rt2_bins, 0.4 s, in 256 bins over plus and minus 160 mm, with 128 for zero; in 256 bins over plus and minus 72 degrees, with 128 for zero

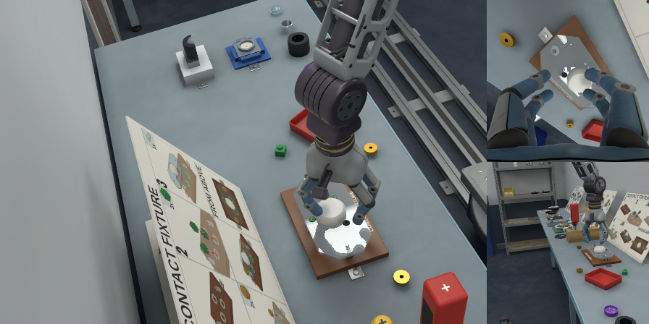R 722 237 82, -1 1 -100, 78 -62 -1, 51, tips 18 -34 147, 18 34 146, -18 34 147, -18 -34 147. Base. Camera 940 869 924, -8 -68 -72, -95 28 -16

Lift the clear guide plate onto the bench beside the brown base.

0 136 111 121 128 128 96 151 128 128 128 128 128 128 128 128 128 128 128 128 128 128 128
